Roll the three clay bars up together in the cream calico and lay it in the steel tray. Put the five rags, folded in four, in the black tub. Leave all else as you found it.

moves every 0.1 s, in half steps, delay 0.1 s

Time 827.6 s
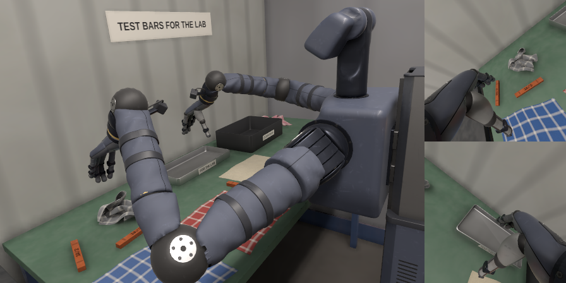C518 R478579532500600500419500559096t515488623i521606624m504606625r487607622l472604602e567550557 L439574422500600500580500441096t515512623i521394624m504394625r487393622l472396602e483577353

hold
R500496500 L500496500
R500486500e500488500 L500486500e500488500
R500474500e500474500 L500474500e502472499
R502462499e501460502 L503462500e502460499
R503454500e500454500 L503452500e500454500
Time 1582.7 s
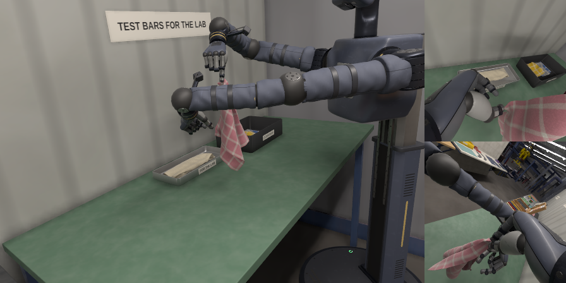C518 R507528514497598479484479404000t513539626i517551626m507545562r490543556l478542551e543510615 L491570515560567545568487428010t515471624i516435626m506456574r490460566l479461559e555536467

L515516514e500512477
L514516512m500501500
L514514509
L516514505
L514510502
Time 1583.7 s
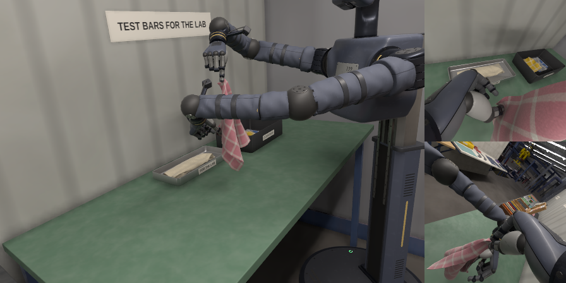C518 R507528514497598479484479403000t513539626i517551626m507545562r490543556l478542551e543510615 L497576519561566543566486426011t515472624i516435626m507457574r490460566l479461560e557543455

hold
hold
L501500502
hold
hold
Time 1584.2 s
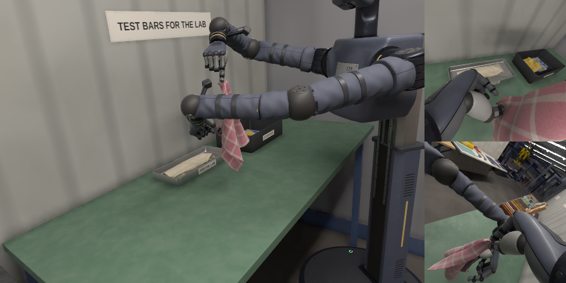C518 R507528514497598479484479403000t513539626i517551626m507545562r490543556l478542551e543510615 L497576519561566543566486426011t515472624i516435626m507457574r490460566l479461560e557543455

hold
hold
hold
hold
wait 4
L501498502502506506500
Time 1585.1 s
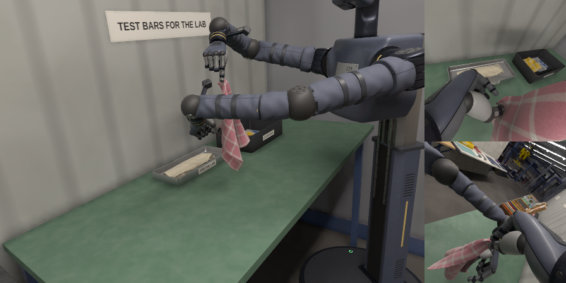C518 R507528514497598479484479403000t513539626i517551626m507545562r490543556l478542551e543510615 L497576519561566543566486426011t515472624i516435626m507457574r490460566l479461560e557543455

L502496503504514512500
L501496504508518517500
L502494506510522520500
L503494508510524520500
L502494506511522522500
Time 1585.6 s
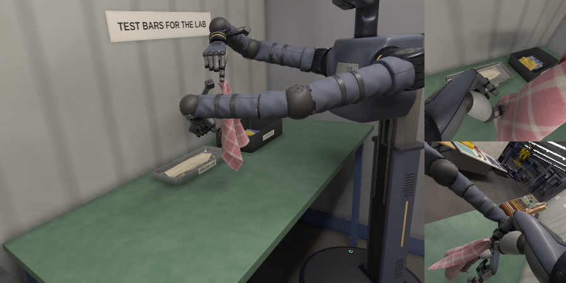C518 R507528514497598479484479403000t513539626i517551626m507545562r490543556l478542551e543510615 L497576520559571539557498418011t515472624i516435626m507457574r490460566l479461560e557542459

L504496505512522519500
L504496502510520517500
L504496505511516514500
L502498503508512511500
L501498502
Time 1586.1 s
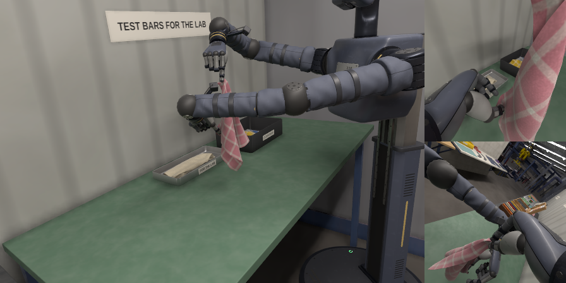C518 R507528514497598479484479403000t513539626i517551626m507545562r490543556l478542551e543510615 L498575521553577536540515409011t515472624i516435626m507457574r490460566l479461560e556541465

hold
hold
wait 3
Lt500495500i500505500
Li500506500
L502500499t500495500i500506500
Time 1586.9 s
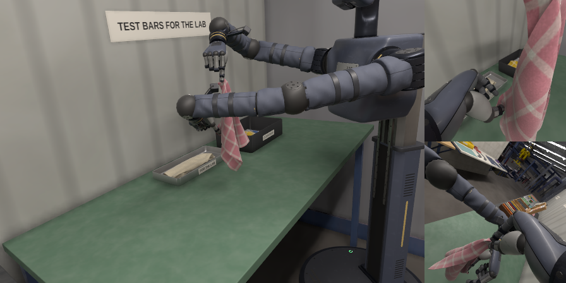C518 R507528514497598479484479403000t513539626i517551626m507545562r490543556l478542551e543510615 L498575521552578536537517409009t515471625i515436626m507457574r490460566l479461560e556541466

Lt500495500i501506500
Lt500495500i501506500
Lt500495500i501507500
Lt500495500i501507499
Lt500495500i501506499
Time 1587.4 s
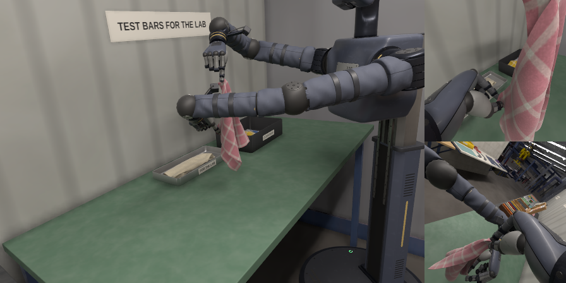C518 R507528514497598479484479403000t513539626i517551626m507545562r490543556l478542551e543510615 L498575521552578536537517409000t515462625i516446626m506457574r490460566l479461560e556541465

Lt500493499i501506498
Lt500492499
Lt500494498r500500499
Lt500490496i501511496m500500498r500500498l500500498
Lt501486494i502516494m500500497r500500497
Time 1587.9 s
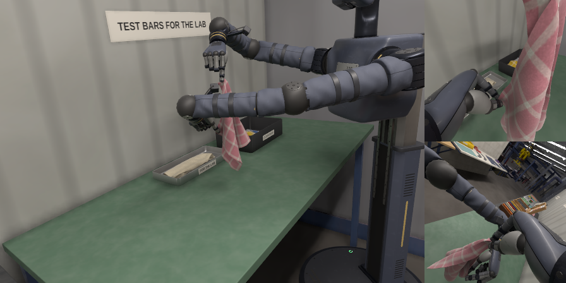C518 R507528514497598479484479403000t513539626i517551626m507545562r490543556l478542551e543510615 L498575521552578536537517409000t515460626i517446626m506457574r490460566l479461560e556541465

Lm500500497r500500497l500500497
Lm500500497r500500497
L502500499m500500497r500500497l501499498e498494494
L502500496m500500497r500500497l501499498e498494491
Lm500500497r500500497l500499498e501496492
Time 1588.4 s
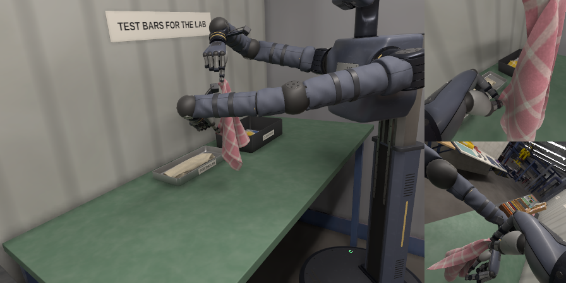C518 R507528514497598479484479403000t513539626i517551626m507545562r490543556l478542551e543510615 L498575521552578535537517409000t515461625i516447626m507457569r490460561l479460556e556541465

L503500498m500500497l500500498
Lm500500497r500499497l500500498
L502500496m500500497l500499498
Lm500499498l500499498
L500500497m500499498r499499499
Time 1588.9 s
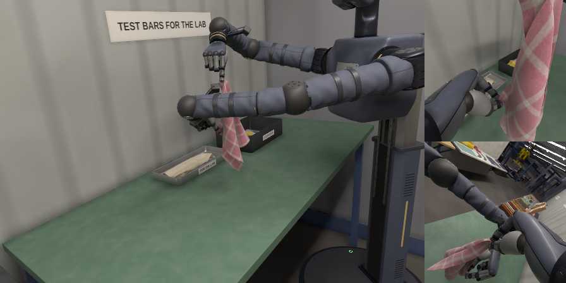C518 R507528514497598479484479403000t513539626i517551626m507545562r490543556l478542551e543510615 L499575520552578536537517409000t515461625i516447626m507457564r490459557l479459552e556540463

L502500499
Lm500499499r500499499
Lr500498499
hold
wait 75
R500498500500502500500 L496498488500492500500
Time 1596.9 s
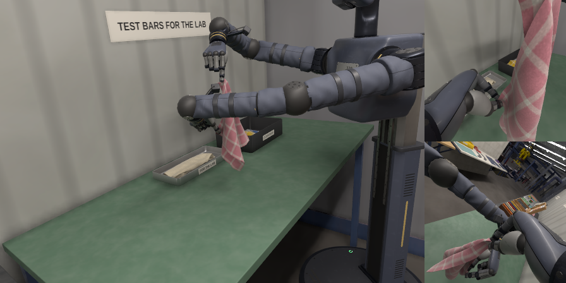C518 R507528514497598479484479403000t513539626i517551626m507545562r490543556l478542551e543510615 L499575520552578536537517409000t515461625i516447626m507455563r490457556l478459551e556541462

R498498501500504500500 L492496476499482498500t501486495i502514495
R498498501500506500500 L486496465499474498500i502513495
R498498501500506500500 L486494461497472500500
R498496504500506500500 L484494459497468500500
R498498507500508500500 L484492459499466498500t501486496
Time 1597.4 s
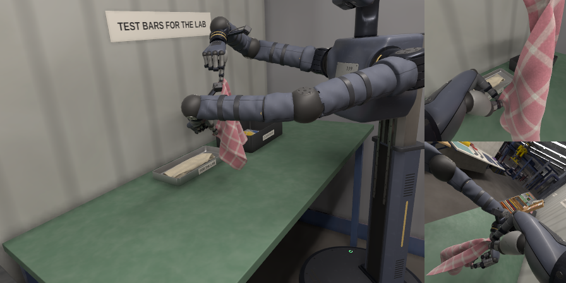C518 R506528514496598479480479404000t513539626i517551626m507545562r490543556l478542551e544509616 L495574513545578544554515417000t515461625i516448626m507455563r490457556l478459551e559543449

R498498507500508500500 L486492461499468498500i502513496e526498435
R496500505501508502500 L488490461500468500500e528496437
R496500505500510500500 L494488462500470500500e532496439
R495500506500512500500 L501488462498470501500e532492439
R494502512500512500500 L507484462497470502500
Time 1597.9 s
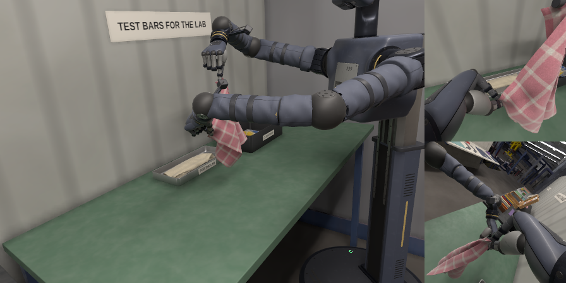C518 R505528516494598480472479406000t513539626i517551626m507545562r490543556l478542551e545508618 L492571503531578554576514437000t515461625i516447626m507455563r490457556l478459551e566543431

R494506515500512500500 L513480460495472504500
R492508516500514500500 L517476460494472505500
R489508516500516500500 L517476460492472503500
R491508514500516500500 L518474461492472503500
R491512514500516500500 L519476466491472504500
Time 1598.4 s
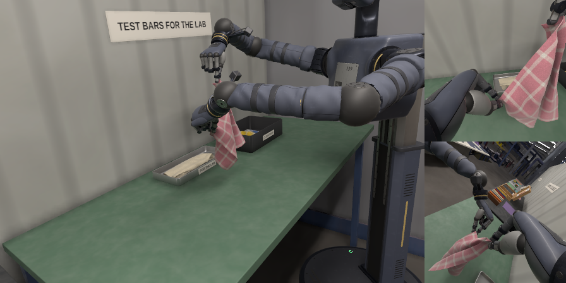C518 R502529520492598481460479411000t513539626i517551626m507545562r490543556l478542551e547508621 L495566492513582556590514459000t515461625i516447626m507455563r490457556l478459551e577537415

R488516514500516500500 L520474470490472503500e535448464
R488518514502516499500 L520474473488474504500e531446472
R486524515500518497500 L520472473486474505500e530448477
R488530514500518497500 L521474474485474504500
R487534512500518497500 L520474477484476502500
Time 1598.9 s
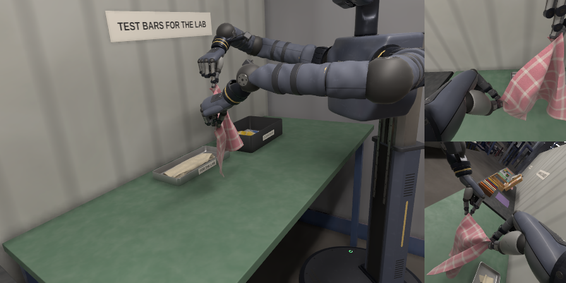C518 R499535524490598482446480418000t513539626i517551626m507545562r490543556l478542551e549507624 L499559483495588547597515481000t515461625i516447626m507455563r490457556l478459551e587524405

R487530510499518496500e505498506 L517472482484476502500
R490536510498520494500 L514480485482478503500
R492534506496520495500 L513482488482480503500
R492536506496520495500 L511482492481480502500
R492538506498520494500 L510484493483482500500
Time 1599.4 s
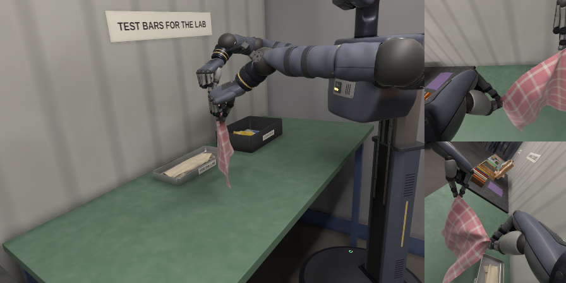C518 R496544526491598482432481430000t513539626i517551626m507545562r490543556l478542551e549509625 L503553478484594531599517500000t515461625i516447626m507455563r490457556l478459551e591516404

R494532505498516494500 L508488494486486501500
R497524502498512497500 L506492495488488501500
R500514500499508498500 L503494498
L502498499497498500500
L500500500499500498500
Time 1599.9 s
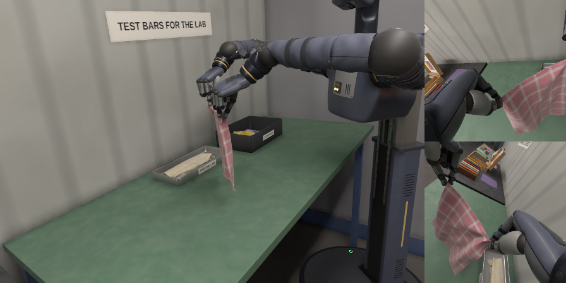C518 R495551527493598481423483439000t513539626i517551626m507545562r490543556l478542551e549511625 L504551477481596520598518508000t515461625i516447626m507455563r490457556l478459551e589511406

L500500500
hold
hold
hold
hold
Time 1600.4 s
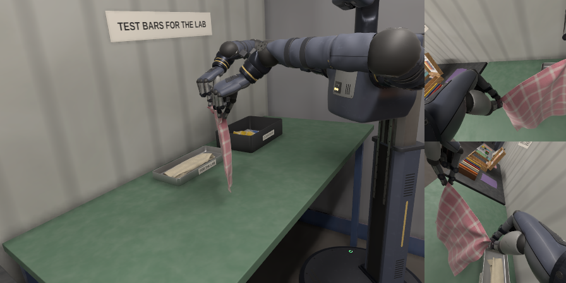C518 R495551527493598481423483438000t513539626i517551626m507545562r490543556l478542551e549511625 L504551477481596519598517508000t515461625i516447626m507455563r490457556l478459551e589511406

L502500499
hold
hold
hold
hold
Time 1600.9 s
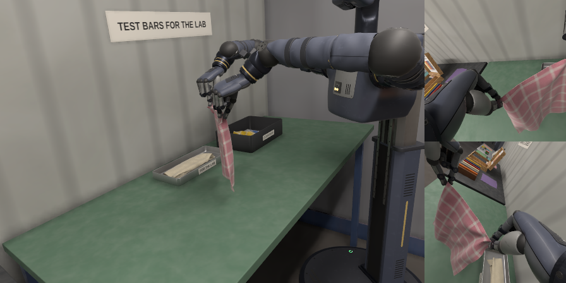C518 R495551527493598481423483438000t513539626i517551626m507545562r490543556l478542551e549511625 L505551476481596519598517508000t515461625i516447626m507455563r490457556l478459551e589511406

hold
hold
hold
hold
hold
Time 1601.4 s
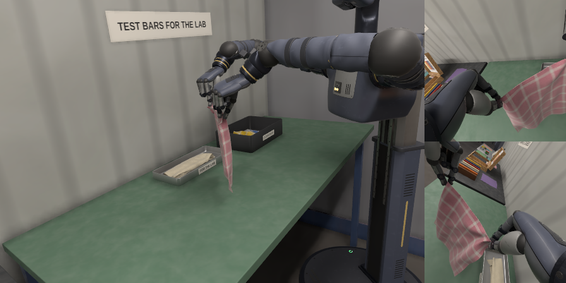C518 R495551527493598481423483438000t513539626i517551626m507545562r490543556l478542551e549511625 L505551476481596519598517508000t515461625i516447626m507455563r490457556l478459551e589511406

hold
hold
hold
hold
hold
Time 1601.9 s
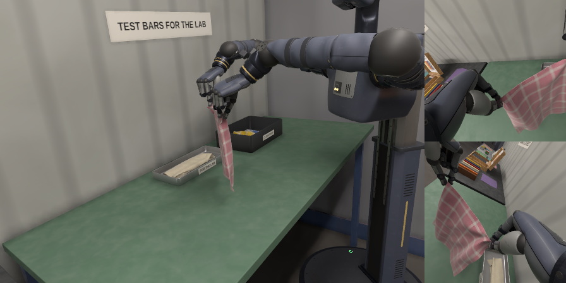C518 R495551527493598481423483438000t513539626i517551626m507545562r490543556l478542551e549511625 L505551476481596519598517508000t515461625i516447626m507455563r490457556l478459551e589511406

hold
hold
hold
hold
hold
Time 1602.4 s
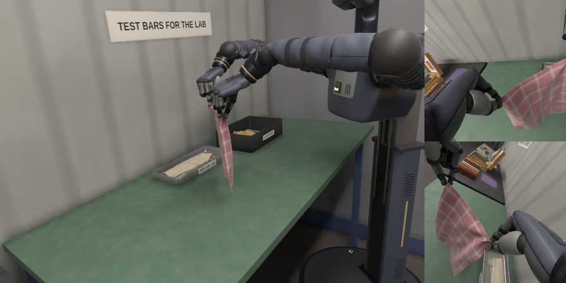C518 R495551527493598481423483438000t513539626i517551626m507545562r490543556l478542551e549511625 L505551476481596519598517508000t515461625i516447626m507455563r490457556l478459551e589511406

hold
hold
hold
hold
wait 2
R513504500499508496500 L514504499500500497500
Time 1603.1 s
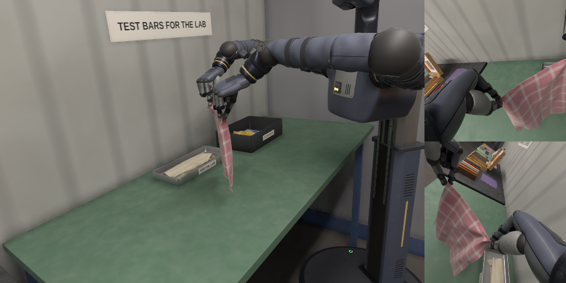C518 R495551527493598481423483438000t513539626i517551626m507545562r490543556l478542551e549511625 L505551476481596519598517508000t515461625i516447626m507455563r490457556l478459551e589511406

R526510501501516492500 L527508500500502493500
R537514502502520489500 L539512498500502490500e516494491
R543514500502522489500 L543514498502502489500
R541516502502520489500e503488500 L542516499502502489500
R538518501500514490500e503490500 L538518501501502492500
